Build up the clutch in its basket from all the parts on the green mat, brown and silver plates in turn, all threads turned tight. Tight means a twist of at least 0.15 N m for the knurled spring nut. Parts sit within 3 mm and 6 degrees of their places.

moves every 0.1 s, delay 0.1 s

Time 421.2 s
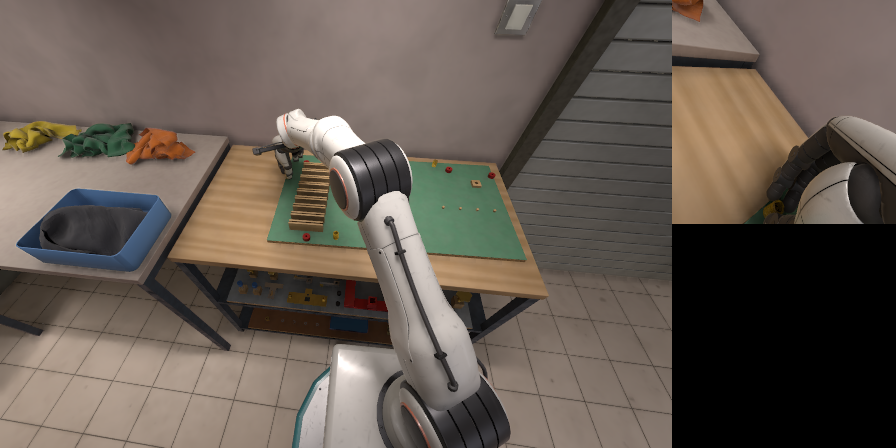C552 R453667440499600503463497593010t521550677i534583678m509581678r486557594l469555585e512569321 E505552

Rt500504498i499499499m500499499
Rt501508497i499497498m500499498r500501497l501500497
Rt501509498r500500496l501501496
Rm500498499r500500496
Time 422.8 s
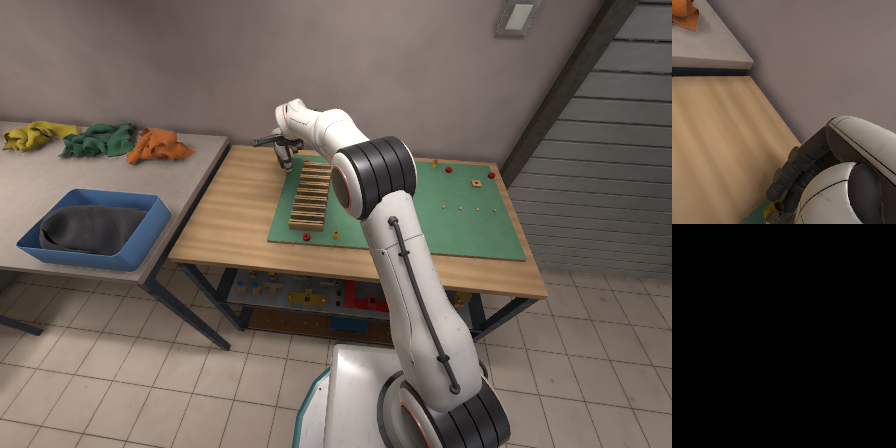C552 R454658440499600503464497593008t521552676i534582678m509580678r486560580l469560572e513566319 E505552

R512454500500502500500t501509497i499494498
R517459499500503500500
R523467499500505500500
R531476500499507500500
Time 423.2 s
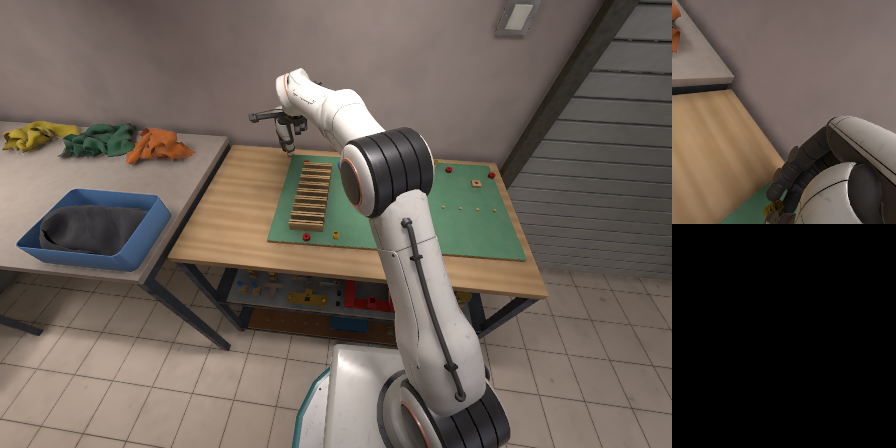C552 R460638441499600503469496595007t521552676i534582678m509579677r486561580l469560572e518558314 E505552

R539486500499509499500
R544494500500510499500
R547497500500510500500
R548499500500510500500
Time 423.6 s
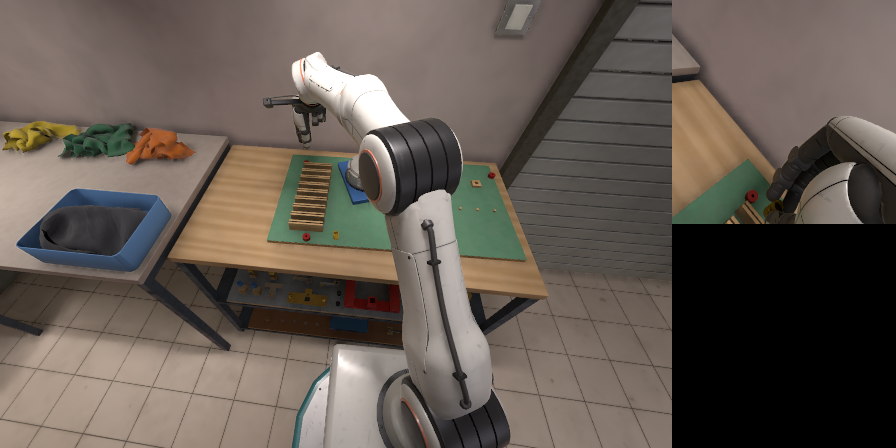C552 R478633441499600503482497598007t521552676i534582678m509579677r486561580l469560572e524553310 E505552

R549500501500511499500
R549499501500511499500
R549499500500511499500
R548499500500510499500
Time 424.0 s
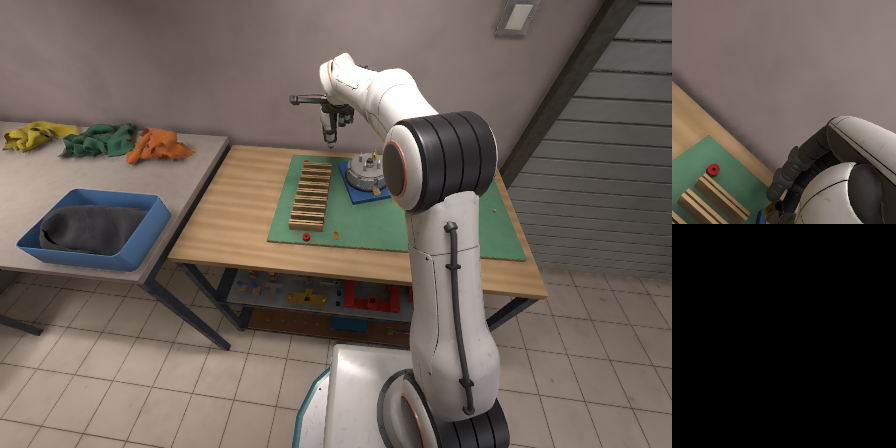C552 R499633442500600503499497600007t521552676i534582678m509579677r486561580l469560572e530550308 E505552

R544501500499509499500
R537502500499508499500
R529503500500507499500
R518504500
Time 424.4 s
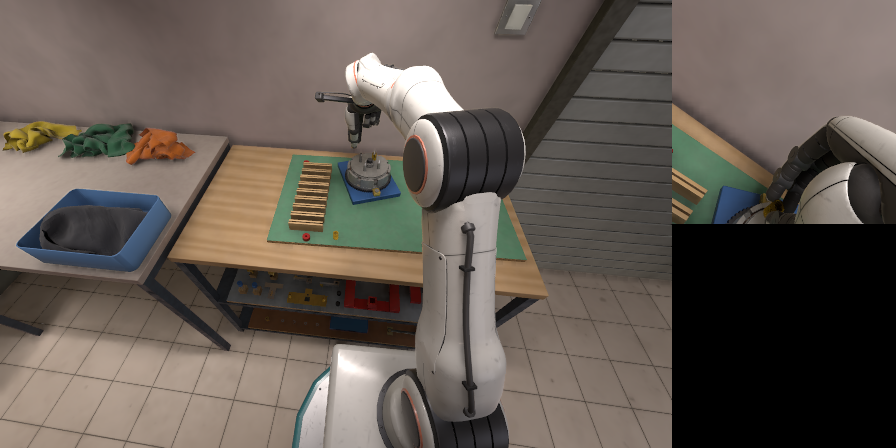C552 R517634443500600502512498599007t521552676i534582678m509579677r486561580l469560572e534549307 E505552

R509504499500502499500
R503503499
hold
hold
